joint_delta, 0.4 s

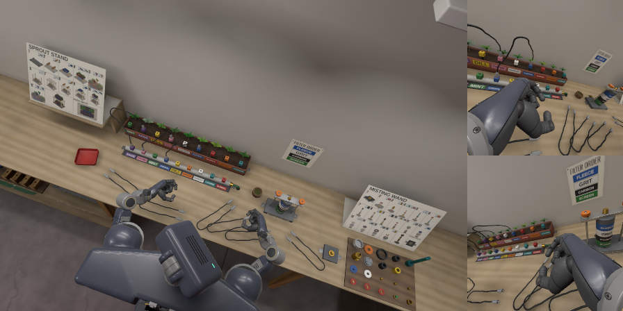R joints 28 -2 6 123 60 -89 15, 403 -172 205, 15 83 -53, 98 -18 0, 12, tips 18 28 106, 17 66 108, 6 43 74, -10 40 66, -21 39 59. L joints -59 -23 80 123 71 -68 25, 405 172 205, 14 -84 -52, -99 -17 0, 12, tips 18 -27 107, 18 -66 108, 7 -43 75, -10 -41 65, -21 -39 59. Torso joints 568. Base. Camera -75 -71 1471, 53 3 -85, 30 -94 15

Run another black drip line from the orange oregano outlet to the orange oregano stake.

R500500500501500500500501t500500500i500500500m500500500r500500500l500500500 L500500502500502499500501t500500500i500500500m500500500r500500500l500500500 B500375500
